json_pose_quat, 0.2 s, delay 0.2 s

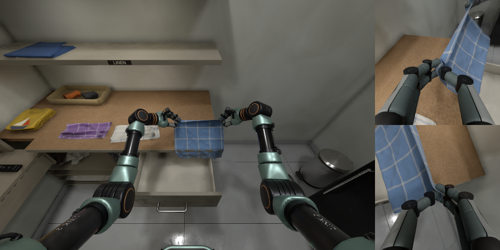R 715 -195 947, 54 44 -72, 84 -28 47, 0, tips 0 -2 145, 12 4 147, -12 2 147. L 715 59 946, 53 -66 -53, -85 -41 -33, 0, tips 0 4 146, 12 -2 147, -12 -1 147. Base. Head 0 45. Camera 136 0 1490, 70 0 -71, 0 -100 0
{"right": {"position": [0.715, -0.195, 0.947], "rotation": [0.010, 0.706, 0.600, 0.376], "gripper": 0.000, "thumb": [0.000, -0.002, 0.145], "index": [0.012, 0.004, 0.147], "middle": [-0.012, 0.002, 0.147]}, "left": {"position": [0.715, 0.059, 0.946], "rotation": [0.119, 0.697, -0.528, 0.469], "gripper": 0.000, "thumb": [0.000, 0.004, 0.146], "index": [0.012, -0.002, 0.147], "middle": [-0.012, -0.001, 0.147]}, "base": [0.000, 0.000, 0.000], "head": [0.002, 0.787]}

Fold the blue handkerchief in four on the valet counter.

{"right": {"position": [0.730, -0.195, 0.939], "rotation": [0.018, 0.706, 0.600, 0.376], "thumb": [0.000, 0.021, 0.130], "index": [0.012, -0.016, 0.136], "middle": [-0.012, -0.019, 0.135]}, "left": {"position": [0.729, 0.059, 0.936], "rotation": [0.094, 0.702, -0.526, 0.471], "thumb": [0.000, -0.024, 0.129], "index": [0.012, 0.017, 0.136], "middle": [-0.012, 0.019, 0.135]}, "head": [0.002, 0.788]}
